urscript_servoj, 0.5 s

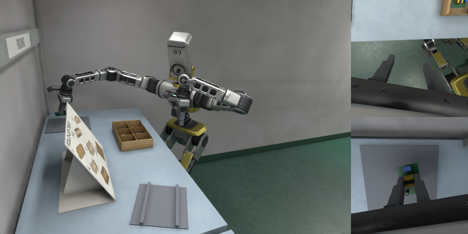R joints 111 55 -122 58 94 -74 18, 550 -535 88, 18 -25 -95, -31 -93 18, 21. L joints 117 57 -87 118 116 -105 20, 340 220 211, 0 0 -100, -71 -71 0, 60. Torso joints 299. Base. Camera 1182 757 615, -77 -52 -36, -59 80 9
servoj([1.9428, 0.9609, -2.1372, 1.0093, 1.6325, -1.2868, 0.3214]) # right
rq_move(206) # right
servoj([2.0478, 0.9985, -1.5167, 2.0647, 2.0244, -1.8395, 0.3468]) # left
rq_move(116) # left
set_torso([0.299])
set_base([0.000, 0.000, 0.0000])

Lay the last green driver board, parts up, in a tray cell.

servoj([2.0651, 1.1214, -2.1466, 1.7603, 1.1124, -1.4581, 0.2199]) # right
rq_move(255) # right
servoj([2.0492, 0.9989, -1.5156, 2.0640, 2.0248, -1.8404, 0.3464]) # left
set_torso([0.298])
